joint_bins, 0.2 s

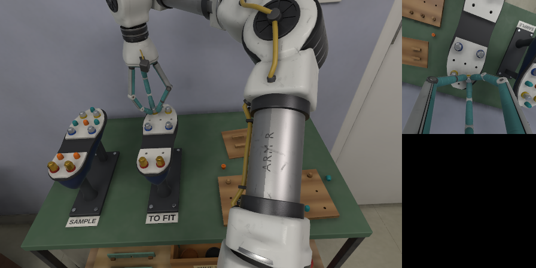R joints 149 17 -120 69 -50 90 144, 662 -24 177, 0 0 -100, 22 98 0, 11, tips 0 -13 198, 10 6 199, -10 6 199. Torso joints 123. Base. Camera 87 -177 590, 74 3 -67, -2 -100 -6

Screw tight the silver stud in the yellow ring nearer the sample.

127 128 129 128 127 128 123 18 128 122 130 135 131 130 122 132 130 128 128 128 128
